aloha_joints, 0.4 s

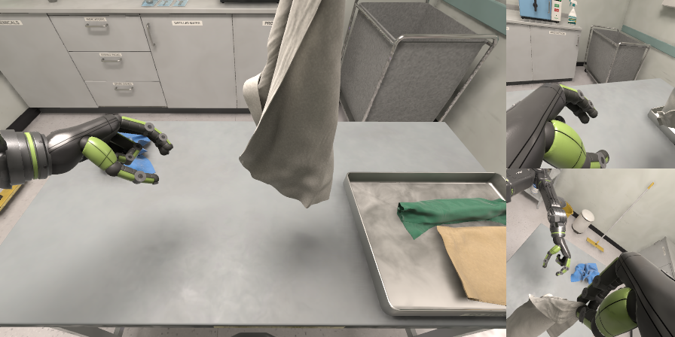R joints 131 15 -62 48 124 -109 -21, 390 -50 1382, 1 1 -100, 8 100 1, 0, tips 17 32 123, 23 46 124, 5 42 123, -10 43 56, -22 42 51. L joints 101 88 -94 139 92 -31 62, 371 156 1052, -1 -77 -64, -99 10 -11, 45, tips 15 -17 124, 24 -77 125, 7 -77 125, -10 -40 66, -22 -40 60. Torso joints 371. Base. Head 0 48. Camera 100 2 1338, 67 0 -74, 0 -100 0
[1.762, 1.544, -1.648, 2.420, 1.604, -0.538, 1.076, 0.47, 0.015, -0.017, 0.124, 0.024, -0.077, 0.125, 0.007, -0.077, 0.125, -0.010, -0.040, 0.066, -0.022, -0.040, 0.060, 2.284, 0.257, -1.078, 0.845, 2.171, -1.896, -0.373, 0.00, 0.017, 0.032, 0.123, 0.023, 0.046, 0.124, 0.005, 0.042, 0.123, -0.010, 0.043, 0.056, -0.022, 0.042, 0.051, 0.371, 0.000, 0.000, 0.000, 0.000, 0.839]

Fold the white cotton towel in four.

[1.762, 1.544, -1.648, 2.420, 1.604, -0.538, 1.076, 0.47, 0.015, -0.017, 0.124, 0.024, -0.077, 0.125, 0.007, -0.077, 0.125, -0.010, -0.040, 0.066, -0.022, -0.040, 0.060, 2.284, 0.256, -1.078, 0.845, 2.171, -1.897, -0.373, 0.00, 0.018, 0.057, 0.113, 0.019, 0.034, 0.119, 0.004, 0.034, 0.118, -0.010, 0.043, 0.056, -0.021, 0.041, 0.051, 0.371, 0.000, 0.000, 0.000, 0.000, 0.839]
